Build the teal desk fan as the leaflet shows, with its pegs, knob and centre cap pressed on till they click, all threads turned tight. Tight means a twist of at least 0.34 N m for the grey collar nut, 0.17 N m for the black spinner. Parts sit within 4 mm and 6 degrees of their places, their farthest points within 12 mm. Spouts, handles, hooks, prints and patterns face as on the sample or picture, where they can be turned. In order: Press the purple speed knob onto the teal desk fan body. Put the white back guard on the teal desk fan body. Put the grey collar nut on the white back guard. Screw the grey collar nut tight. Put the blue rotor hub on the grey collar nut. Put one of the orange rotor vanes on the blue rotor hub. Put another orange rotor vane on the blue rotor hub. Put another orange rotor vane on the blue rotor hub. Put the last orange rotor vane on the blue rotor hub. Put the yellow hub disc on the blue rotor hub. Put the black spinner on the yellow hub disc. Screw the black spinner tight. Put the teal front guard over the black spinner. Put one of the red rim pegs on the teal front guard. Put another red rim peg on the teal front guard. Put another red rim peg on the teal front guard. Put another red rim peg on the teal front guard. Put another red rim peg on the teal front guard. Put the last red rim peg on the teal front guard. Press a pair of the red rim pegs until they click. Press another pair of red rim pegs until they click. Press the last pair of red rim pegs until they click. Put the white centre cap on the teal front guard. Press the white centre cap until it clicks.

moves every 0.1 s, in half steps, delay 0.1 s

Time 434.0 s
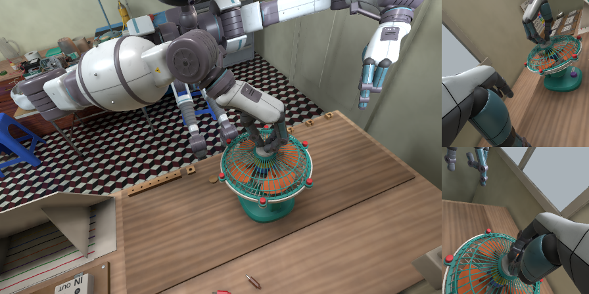C546 R512596342507600498590493457002t521547652i533568653m509571654e377569378 L586596380493598484541517589068t521502653i522382654m508445593e619573518

R505554494t500494502i501501500m500501500
R507560493t501493503i500499500
Rt501492503i499498499
R507560491t502491503
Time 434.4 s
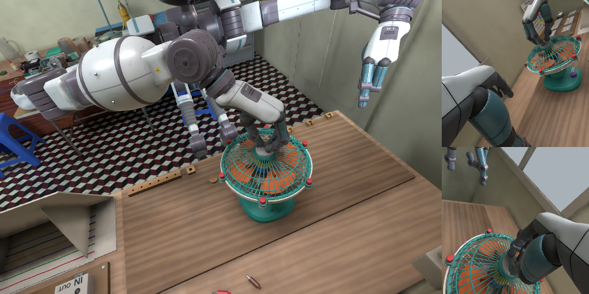C546 R512596343507600498590493457005t520547652i534574655m509573654e377569378 L586596380493598484541517589068t521502653i522382654m508445593e619573518

Rt502490503
Rt502489503
Rt503488503
R507552491t503483503i500504500m500504500
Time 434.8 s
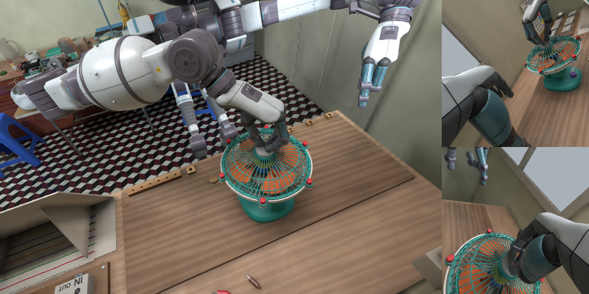C546 R512596343507600498590493457005t520547652i533572654m509573654e377569378 L586596380493598484541517589068t521502653i522382654m508445593e619573518

R505536492t503478503i500508500m500507500
R505516494t504472503i500510501m500510501
R502490496t504468502i500511501m500511501
R488466499t503468500i500511500m500511500e487482507
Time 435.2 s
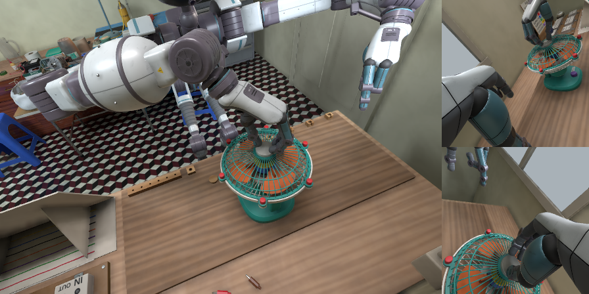C546 R513597342506600499590494457030t523530654i533581655m509581654e378569378 L586597379493599485541517590068t521502653i522382654m508445593e619573518

R468436502t499488499i500512500m500511500e477470512
R437444503496500496500t497500499i500512500m500511500e448482516
R409474502t497504500i500511500m500511500e413506523
R386500495498500496500t498500500i500511500m500511500e394520529
